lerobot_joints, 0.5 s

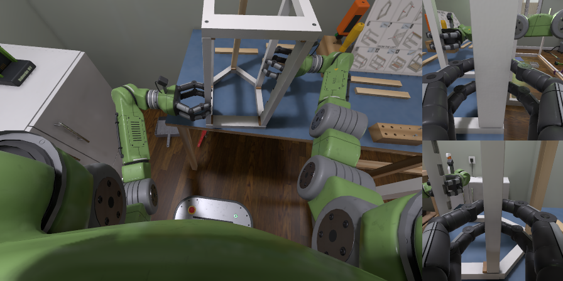R joints 17 45 27 16 149 -147 57, 625 -122 132, -9 100 1, 100 9 3, 15, tips 18 -15 144, 18 16 145, -18 15 145, -18 -15 145. L joints 20 -34 77 64 141 -130 64, 432 64 125, 10 -100 -1, -100 -10 -1, 38, tips 19 26 146, 18 -28 146, -18 -28 146, -18 27 146. Torso joints 482. Base. Camera 91 7 548, 44 6 -90, 13 -99 0
{"right_j1.pos": 17.1, "right_j2.pos": 45.5, "right_j3.pos": 26.8, "right_j4.pos": 16.3, "right_j5.pos": 149.5, "right_j6.pos": -147.2, "right_j7.pos": 56.8, "right_grip.pos": 12, "right_thumb_x.pos": 18.5, "right_thumb_y.pos": -14.6, "right_thumb_z.pos": 144.4, "right_index_x.pos": 18.4, "right_index_y.pos": 15.9, "right_index_z.pos": 144.9, "right_middle_x.pos": -18.4, "right_middle_y.pos": 15.1, "right_middle_z.pos": 144.9, "right_ring_x.pos": -18.4, "right_ring_y.pos": -15.4, "right_ring_z.pos": 145.0, "left_j1.pos": 19.6, "left_j2.pos": -34.4, "left_j3.pos": 77.3, "left_j4.pos": 64.4, "left_j5.pos": 140.9, "left_j6.pos": -130.3, "left_j7.pos": 64.3, "left_grip.pos": 30, "left_thumb_x.pos": 18.5, "left_thumb_y.pos": 26.4, "left_thumb_z.pos": 146.1, "left_index_x.pos": 18.4, "left_index_y.pos": -27.8, "left_index_z.pos": 146.4, "left_middle_x.pos": -18.4, "left_middle_y.pos": -27.7, "left_middle_z.pos": 145.9, "left_ring_x.pos": -18.4, "left_ring_y.pos": 26.5, "left_ring_z.pos": 145.9, "t1.pos": 481.8, "forward.pos": 0.0, "left.pos": 0.0, "turn_left.pos": 0.0}

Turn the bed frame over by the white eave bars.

{"right_j1.pos": 17.0, "right_j2.pos": 46.0, "right_j3.pos": 25.4, "right_j4.pos": 15.9, "right_j5.pos": 148.7, "right_j6.pos": -147.5, "right_j7.pos": 56.0, "right_grip.pos": 0, "right_thumb_x.pos": 18.1, "right_thumb_y.pos": 20.0, "right_thumb_z.pos": 120.8, "right_index_x.pos": 18.4, "right_index_y.pos": -33.1, "right_index_z.pos": 106.2, "right_middle_x.pos": -18.4, "right_middle_y.pos": -34.6, "right_middle_z.pos": 105.0, "right_ring_x.pos": -18.4, "right_ring_y.pos": 34.7, "right_ring_z.pos": 105.0, "left_j1.pos": 19.5, "left_j2.pos": -34.1, "left_j3.pos": 77.3, "left_j4.pos": 64.3, "left_j5.pos": 140.8, "left_j6.pos": -130.2, "left_j7.pos": 64.4, "left_grip.pos": 37, "left_thumb_x.pos": 18.5, "left_thumb_y.pos": 31.8, "left_thumb_z.pos": 146.5, "left_index_x.pos": 18.4, "left_index_y.pos": -33.1, "left_index_z.pos": 147.0, "left_middle_x.pos": -18.4, "left_middle_y.pos": -32.9, "left_middle_z.pos": 146.5, "left_ring_x.pos": -18.4, "left_ring_y.pos": 31.1, "left_ring_z.pos": 146.6, "t1.pos": 481.2, "forward.pos": 0.1, "left.pos": 0.1, "turn_left.pos": 0.0}
